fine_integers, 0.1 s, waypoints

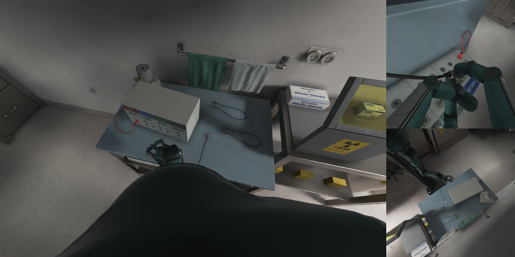R 433 116 120, 70 48 -53, 44 30 85, 21, tips 0 29 105, 13 8 150, -11 7 149. Base. Camera 96 -15 812, 50 -11 -86, -22 -98 0
43313,11589,11979,11272,21347,11898,2133,0,2872,10462,1304,753,14992,-1136,656,14865,0,0,0

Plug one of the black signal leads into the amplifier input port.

43047,11545,12406,11070,21440,11978,652,0,2874,10454,-454,-223,13847,490,-302,13753,0,0,14
